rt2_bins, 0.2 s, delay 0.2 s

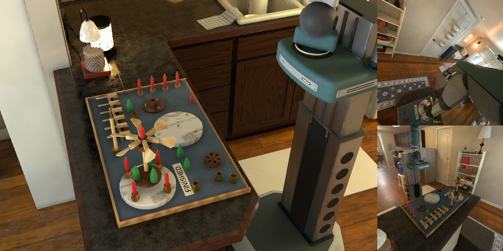R 336 208 1773, -2 -1 -100, 83 56 -2, 70, tips 15 -11 123, 16 104 124, 6 44 74. Base. Camera 955 994 2008, -31 -70 -65, -91 41 -1

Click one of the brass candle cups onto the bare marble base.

0 141 127 95 128 128 122 85 128 130 128 128 126 128 128 128 128 128 128 128
